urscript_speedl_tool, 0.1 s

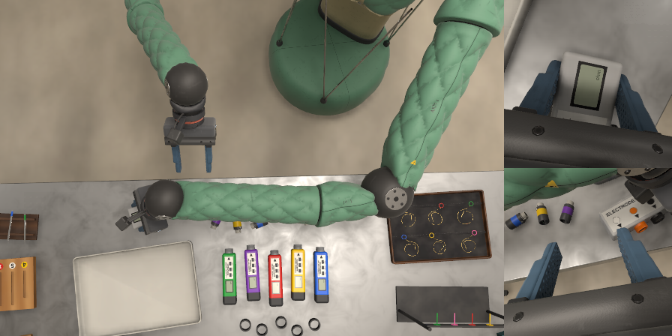R -135 977 126, -1 68 -73, -100 -1 0, 60. L -291 1098 10, -49 86 -17, -32 1 95, 55. Camera 1918, 0 99 12, 100 0 0

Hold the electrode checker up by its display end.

speedl(in_tool([0.000, 0.001, 0.000, 0.00, 0.00, 0.00]), a=5) # right
rq_move(116) # right
speedl(in_tool([0.007, -0.004, -0.016, 0.00, 0.00, 0.00]), a=5) # left
rq_move(172) # left
